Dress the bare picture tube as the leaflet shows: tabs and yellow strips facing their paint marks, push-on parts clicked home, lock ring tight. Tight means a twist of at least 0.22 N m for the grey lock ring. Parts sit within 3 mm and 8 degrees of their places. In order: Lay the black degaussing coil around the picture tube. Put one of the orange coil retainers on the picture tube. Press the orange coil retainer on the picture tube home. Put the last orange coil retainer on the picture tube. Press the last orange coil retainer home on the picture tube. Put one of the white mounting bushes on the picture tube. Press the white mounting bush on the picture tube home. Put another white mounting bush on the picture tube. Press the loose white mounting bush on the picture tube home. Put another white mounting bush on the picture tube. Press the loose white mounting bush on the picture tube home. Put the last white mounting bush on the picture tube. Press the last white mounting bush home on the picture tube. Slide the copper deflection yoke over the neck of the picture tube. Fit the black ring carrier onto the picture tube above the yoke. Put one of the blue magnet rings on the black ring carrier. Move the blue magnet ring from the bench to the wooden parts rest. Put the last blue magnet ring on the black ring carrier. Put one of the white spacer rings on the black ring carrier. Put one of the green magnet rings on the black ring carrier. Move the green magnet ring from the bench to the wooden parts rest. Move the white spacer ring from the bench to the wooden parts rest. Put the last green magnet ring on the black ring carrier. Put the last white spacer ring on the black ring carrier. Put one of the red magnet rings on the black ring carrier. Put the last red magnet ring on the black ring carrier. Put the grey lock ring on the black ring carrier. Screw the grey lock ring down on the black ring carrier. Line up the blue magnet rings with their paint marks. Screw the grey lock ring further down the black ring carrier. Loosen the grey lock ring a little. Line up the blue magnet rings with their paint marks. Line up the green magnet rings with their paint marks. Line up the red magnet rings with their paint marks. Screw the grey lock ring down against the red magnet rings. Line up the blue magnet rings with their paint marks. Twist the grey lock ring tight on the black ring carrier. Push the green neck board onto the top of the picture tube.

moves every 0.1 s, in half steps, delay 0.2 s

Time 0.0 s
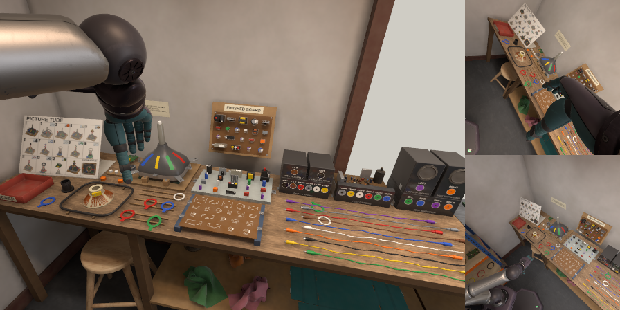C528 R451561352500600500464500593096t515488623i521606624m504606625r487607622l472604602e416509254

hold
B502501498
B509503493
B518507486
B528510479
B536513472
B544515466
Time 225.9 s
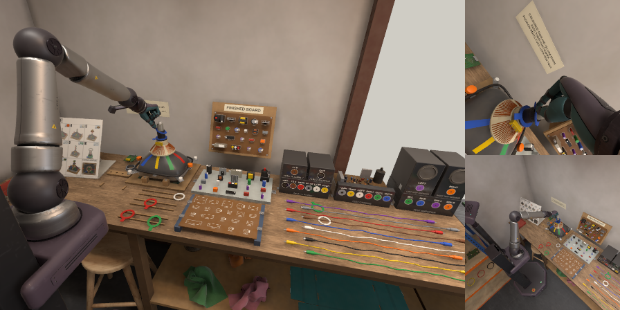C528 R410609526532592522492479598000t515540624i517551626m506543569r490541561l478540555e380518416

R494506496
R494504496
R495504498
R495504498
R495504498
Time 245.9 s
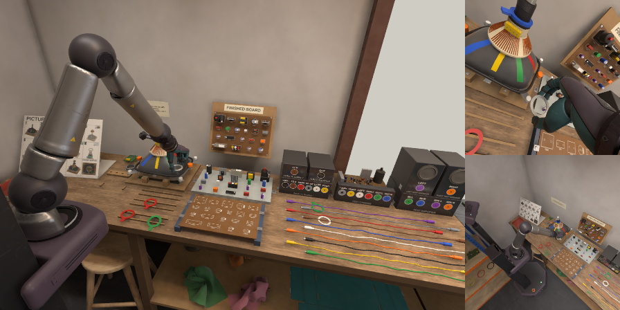C528 R442635486500600499534500594045t515516624i524577625m506576625r490541557l479540552e410517406

R458354585500508500500r499501499l500501499
R455362590499508498500
R450374592499508498500
R448390593500508500500
R445410590500508500500
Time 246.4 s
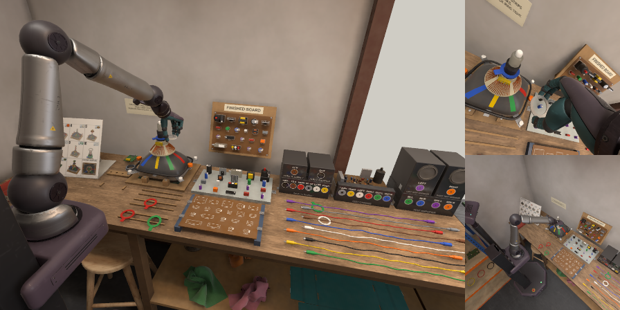C528 R434606504500600500538500592045t515516624i524577625m506576625r490542556l478542551e388514408

R443432584500508500500
R442460576
R442484567500506500500
R448510554
R456528543502504499500
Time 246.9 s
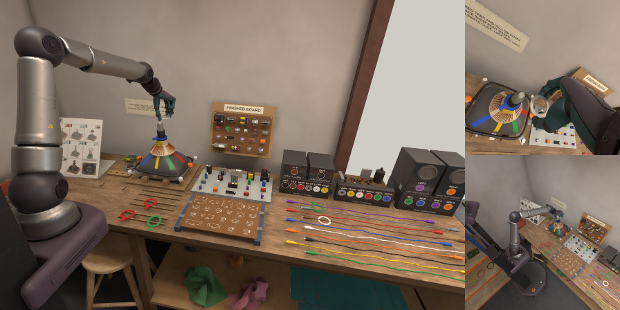C528 R423594521500600500543500590045t515516624i524577625m506576625r490542556l478542551e380518416

R471528526
hold
R494506502
hold
hold
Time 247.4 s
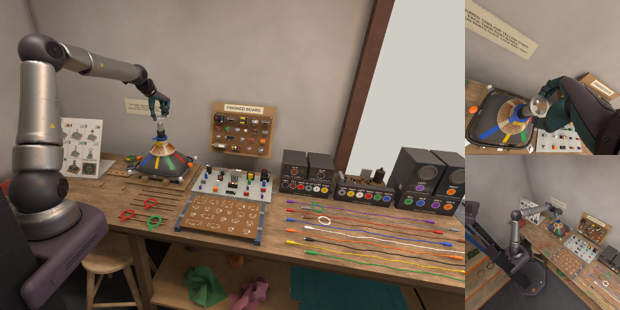C528 R418598527500600500544500590045t515516624i524577625m506576625r490542556l478542551e377521421

R503514501488502507500
R504530505475502512500
R505548509468500517500
R505560509470500516500
R503556503478500511500
R502550499
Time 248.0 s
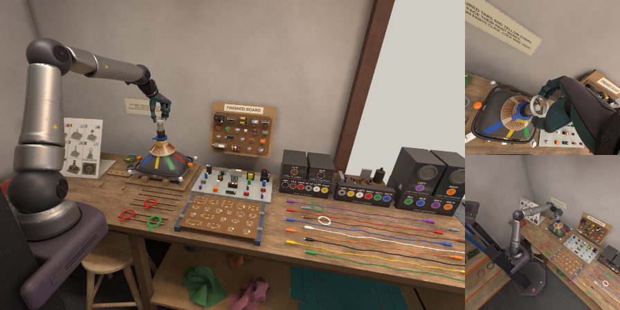C528 R418603527494599488545513589045t515516624i524577625m506576625r490542556l478542551e380527429

R501540497
R501534497
R501526497
R500516496
R496510491506500498500
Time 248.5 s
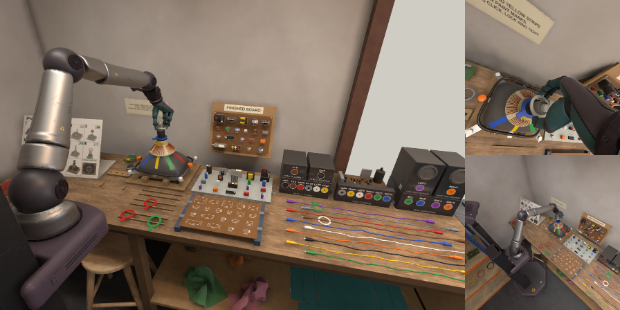C528 R418612528491598481544521587045t515516624i524576625m506576625r490542556l478542551e382530433

R494504485511500496500
R494502485521500492500
R497504486527500487500
R499510492529500487500
R500514494525500488500
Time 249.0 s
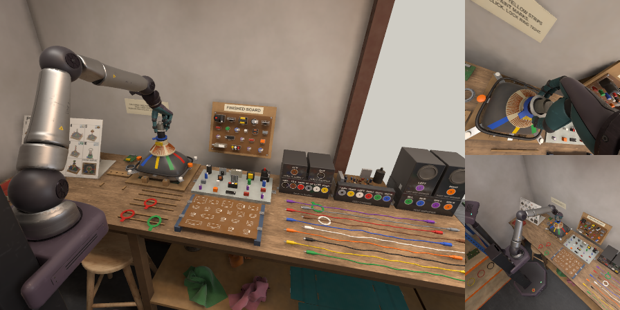C528 R417614526493599488545514588045t515516624i524577625m506577625r490542556l478542551e379527429

R501520497518500491500
R502526499
R502526499
R502522499
R501514497
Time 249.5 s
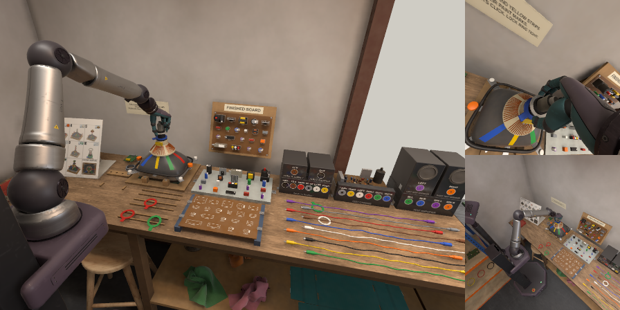C528 R417618526501600501545499589045t515516624i524577625m506576625r490542556l478542551e377526427

R501510497
hold
hold
hold
hold
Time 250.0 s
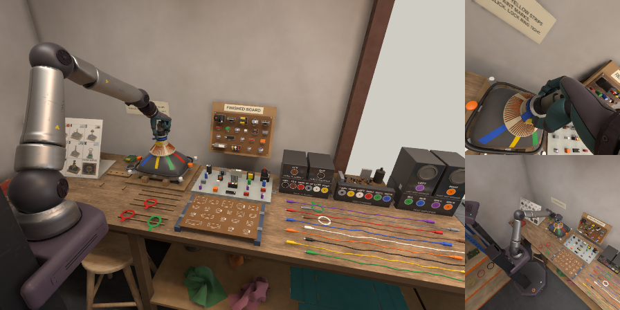C528 R417621527501600501545498589045t515516624i524577625m506576625r490542556l478542551e377527428

R501500497t501507499i500496499m500496499
Rt499500500i500499500m500499500
Rt500498500i500502500m500502500
R501496497t500496500i500505500m500505500
R501488497t500495500i500507500m500507500r500499502l500499501
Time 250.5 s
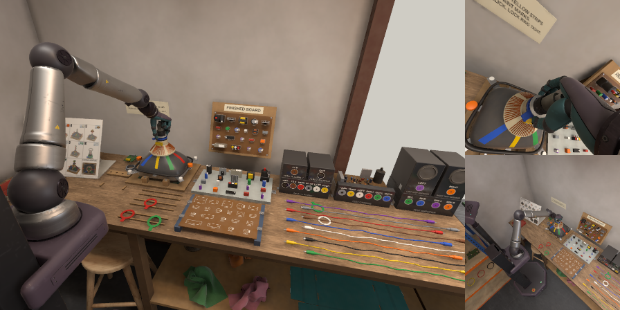C528 R417621526501600501545498589047t515515624i524577625m506577625r490542556l478542551e377527428

R501478497i500505500r500498506l501497503
R501460497t500498500r500499505l500499504
R501446497l501498504
R501440497r500500502l501499506
R501444497r500500502l501499504
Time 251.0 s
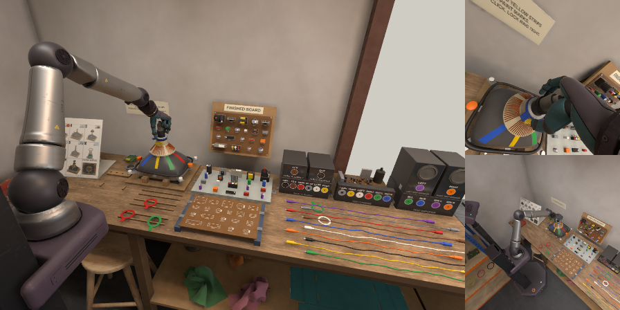C528 R417617526501600501545498589058t515510624i524583625m506584625r490541561l478540554e377525426

R502452499r500500502
R502460499m500499500r500500502l500500501
R501474497r500500502l500500501
Rr500500502
Rr500500502
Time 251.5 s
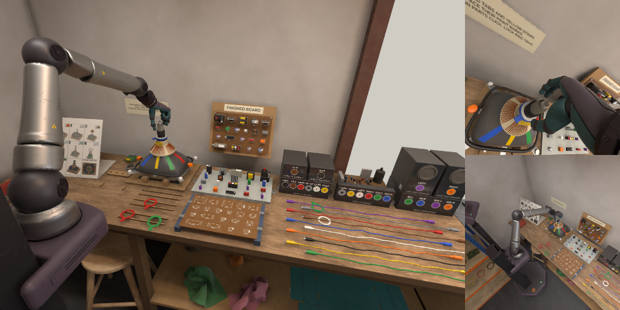C528 R417608527501600501545498589058t515510624i524583625m506584626r490541564l479539559e376523423

hold
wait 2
Rt500498501i499503501m500495498
Rt500491501i496511501m499481489
Rt501484500i494517500m499464468
Rt500481498i493517498m500467460
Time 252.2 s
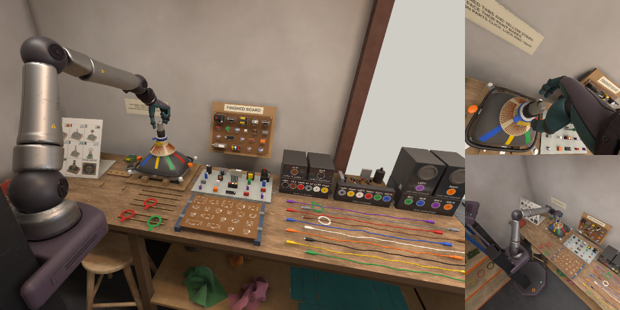C528 R417607527501600501545498589059t515509625i523586626m506580624r490541566l478539559e376523423

Rt500486498i495511497m501482463
hold
hold
Rm500500497
hold
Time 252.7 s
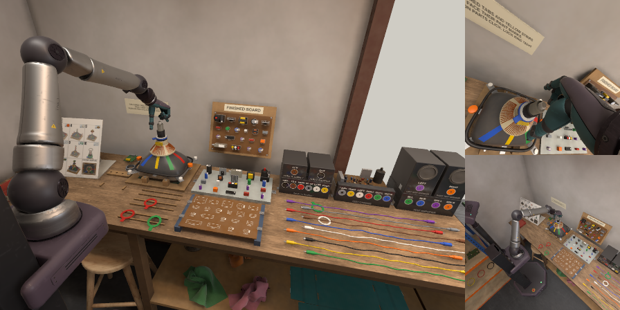C528 R417606526501600501545498589070t515488623i516603625m506544577r490541566l478539559e376523423

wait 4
R517504476501506502500t500506502i499497501
R534512455501514504500t500517502i499488501
R546524424501526504500t500516501
R548538402502536506500i500490500
R542552381504546505500t500507499i500492499
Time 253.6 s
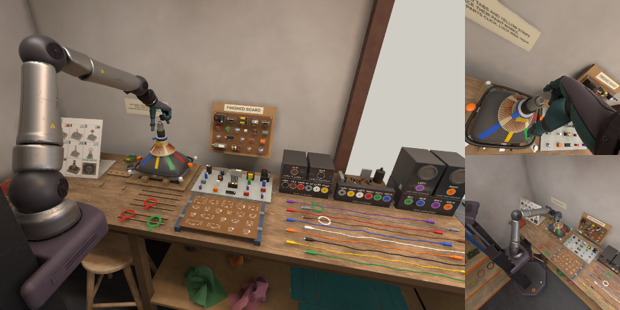C528 R421608521500600502550499586051t515502625i515592626m506544575r490541566l478539559e376521421

R536562366505552507500t500512500i500491500
R530572356505554507500t500514500i500490500
R523578349505556507500t500512500i500488500
R518582347507556506500t500509500i500488500
R512584347507556506500t500508500i500488500
